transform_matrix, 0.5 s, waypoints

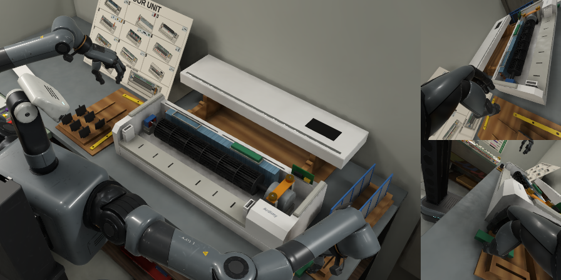R 332 -602 36, -11 6 -99, 26 96 3, 29, tips 17 25 123, 26 70 124, 6 71 124, -13 41 66. L 514 209 256, 3 0 -100, -66 75 -2, 35, tips 17 -21 124, 26 -73 125, 6 -73 124, -13 -41 66. Base. Camera -378 -718 1165, 62 37 -69, 51 -86 0
right matrix: -0.958 0.264 -0.115 0.332 0.259 0.964 0.061 -0.602 0.127 0.029 -0.992 0.036; gripper: 0.029; thumb: 0.017 0.025 0.123; index: 0.026 0.070 0.124; middle: 0.006 0.071 0.124; ring: -0.013 0.041 0.066
left matrix: -0.750 -0.661 0.033 0.514 -0.661 0.750 0.000 0.209 -0.025 -0.022 -0.999 0.256; gripper: 0.035; thumb: 0.017 -0.021 0.124; index: 0.026 -0.073 0.125; middle: 0.006 -0.073 0.124; ring: -0.013 -0.041 0.066
base: 0.000 0.000 0.000

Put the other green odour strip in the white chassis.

right matrix: -0.958 0.264 -0.114 0.332 0.258 0.964 0.059 -0.603 0.125 0.027 -0.992 0.026; gripper: 0.032; thumb: 0.017 0.022 0.124; index: 0.026 0.071 0.125; middle: 0.006 0.071 0.125; ring: -0.013 0.040 0.066
left matrix: -0.750 -0.661 0.033 0.515 -0.661 0.750 0.000 0.209 -0.024 -0.022 -0.999 0.255; gripper: 0.036; ring: -0.013 -0.041 0.067
